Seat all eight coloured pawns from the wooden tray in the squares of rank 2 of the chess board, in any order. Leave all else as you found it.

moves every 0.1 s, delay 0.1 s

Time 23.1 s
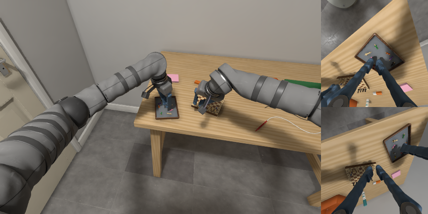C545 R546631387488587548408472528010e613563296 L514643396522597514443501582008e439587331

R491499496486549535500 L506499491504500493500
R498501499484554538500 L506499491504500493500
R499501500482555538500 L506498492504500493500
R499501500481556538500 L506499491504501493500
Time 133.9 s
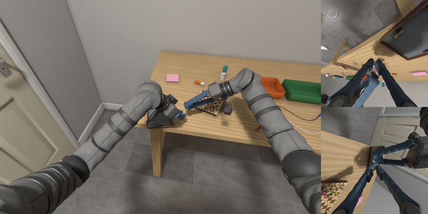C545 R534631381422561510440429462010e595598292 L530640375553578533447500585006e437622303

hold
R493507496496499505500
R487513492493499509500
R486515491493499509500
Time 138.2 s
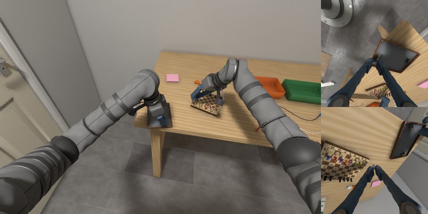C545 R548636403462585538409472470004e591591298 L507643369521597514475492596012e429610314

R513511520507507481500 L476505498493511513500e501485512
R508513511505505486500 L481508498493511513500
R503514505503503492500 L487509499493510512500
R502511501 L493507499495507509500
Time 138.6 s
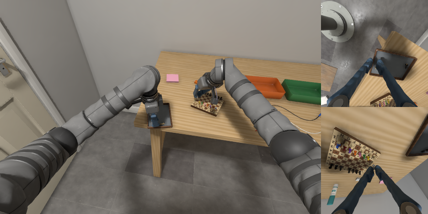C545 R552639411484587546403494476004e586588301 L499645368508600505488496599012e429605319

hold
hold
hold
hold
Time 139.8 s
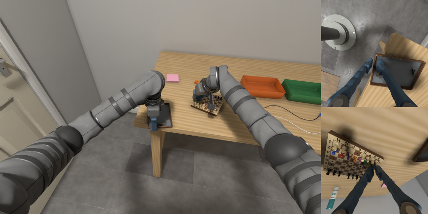C545 R553646411487587547403497477004e584591300 L498652368500600500495500600012e433605319

R500501500
hold
hold
L500500500500500500488
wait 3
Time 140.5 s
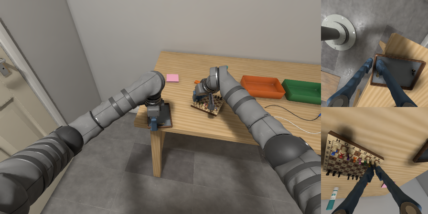C545 R553647411487587547403497477004e584591300 L498652368500600500495500600012e433606319

hold
hold
hold
R500502500 L501500501
R500504500 L502500503
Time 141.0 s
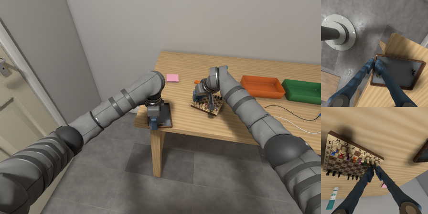C545 R553647411487587547403497477004e584591300 L498652368500600500495500600003e433606319

R500505500 L504500506
R500503500 L506500509
L508500512
L509500514
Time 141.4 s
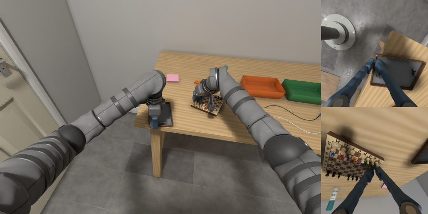C545 R553648411487587548403497477004e584592300 L499652370500600500495500600003e434605320

L510500516
L511500517e521497504
L511500518
L511500517
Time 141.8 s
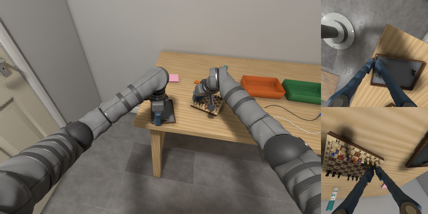C545 R553648411487587548403498477004e584592300 L503652375500600499495501600003e440604321

L509500515
L508500513
L506500509
L504500507
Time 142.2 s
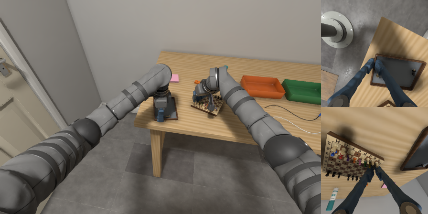C545 R553648411487587548403498477004e584592300 L506652380500600500495500600003e446602323

L502500504
hold
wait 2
R500502500500500500504 L500500500500500500510
L500500500500500500506
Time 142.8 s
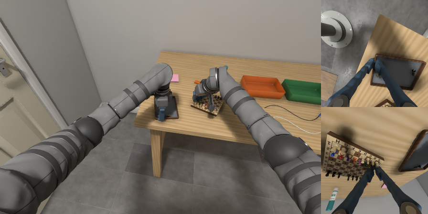C545 R553648411487587548403498477004e584592300 L506652381500600500495500600003e448601324

hold
hold
R500500500 L500495500
R501499500 L500486500
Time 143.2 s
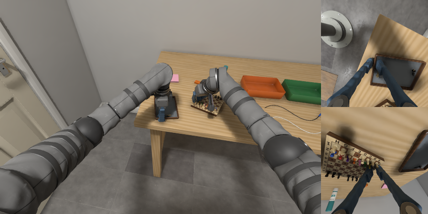C545 R553648411487587548403498477010e584592299 L506652381500600500495500600012e448601323

R501496501 L500474500
R501493502 L500464500
R500487504 L500466500
R499482506 L500478500
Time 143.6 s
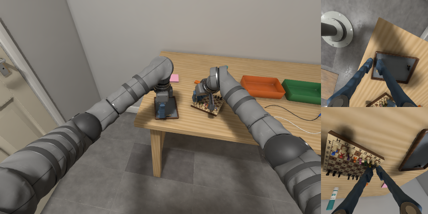C545 R553647411487587548403498477010e584591300 L506644381500600500495500600012e447598325

R499479505 L500491500
R499480503e506486505
R500482498
R500483495
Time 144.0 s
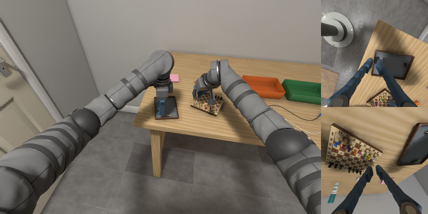C545 R553640413487587548403498477010e584588301 L506640381500600500495500600012e446595327

R500488493
R500492495
hold
hold
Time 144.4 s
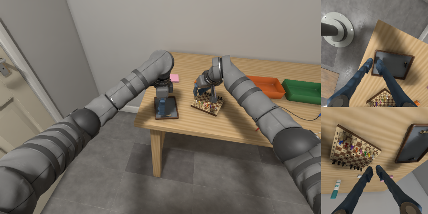C545 R553636411487587548403498478010e588586301 L506640381500600500495500600012e446595327

hold
hold
L493496495500500500540
L484491490500500500540
L475480484500500500540
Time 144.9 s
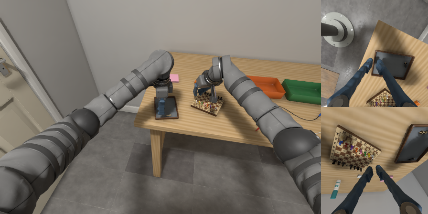C545 R553636411487587548403497477010e588586301 L505639381500600500495500600012e446595327

L470472481500500500540e453480506
L472469482499500500540
L477473485499500500520
L486483490
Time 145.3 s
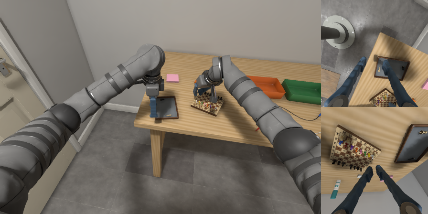C545 R553636411487587548403497477010e588586301 L496631375500600501495499600052e432591328

hold
hold
hold
hold
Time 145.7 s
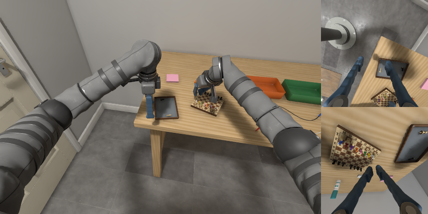C545 R553636411487587548403497477010e588586301 L494627373500600500495500600070e427587329

hold
hold
R503494489500500500540
R506489479500500500540
R510485470500500500540
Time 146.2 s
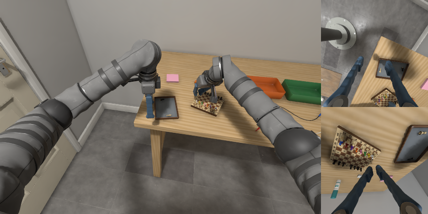C545 R553635409487587548403498477010e589586301 L494627373500600500495500600070e427587329

R510484467500500500540
R510483466499500500540
R509483468499500500521
R507489477
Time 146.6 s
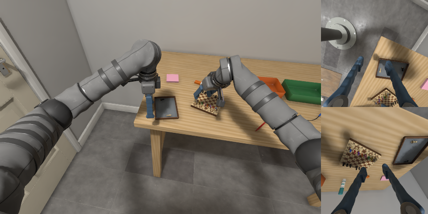C545 R556629399487587548403498478050e601589295 L494627373500600500495500600070e427587329

hold
hold
hold
R500499500
hold
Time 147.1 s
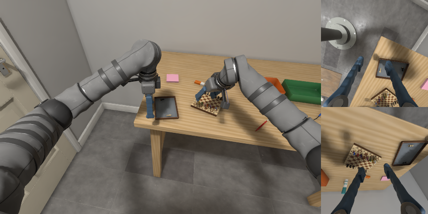C545 R557628394487587548403498478060e606589292 L494627373500600500495500600070e427587329

hold
hold
hold
hold
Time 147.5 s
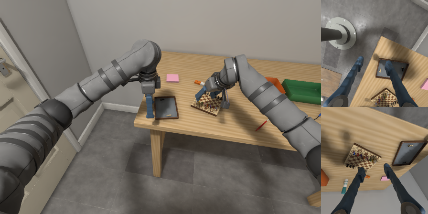C545 R557627394487587547403498478060e606589292 L494627373500600500495500600070e427587329

hold
hold
hold
hold
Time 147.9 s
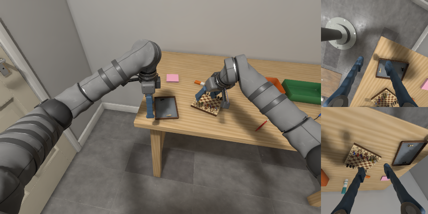C545 R557627394487587547403498478060e606589292 L494627373500600500495500600070e427587329

done
